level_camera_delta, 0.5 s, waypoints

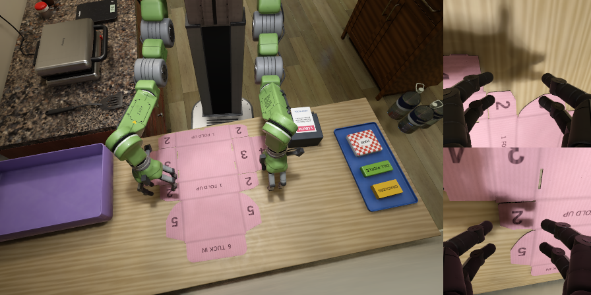R -248 823 249, 16 97 -19, 98 -13 17, 65, tips 18 -40 147, 18 40 147, -18 40 147, -18 -40 147. L 140 824 280, 3 98 -21, 14 -21 -97, 65, tips 18 41 147, 18 -40 147, -18 -40 147, -18 40 146. Base. Camera 897, -4 90 43, 100 4 0

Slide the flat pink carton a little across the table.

R500502496501500500501t500500500i500501500m500501500r500499500 L500502498500500500501t500500500i500500500m500500500r500500500 B500500500
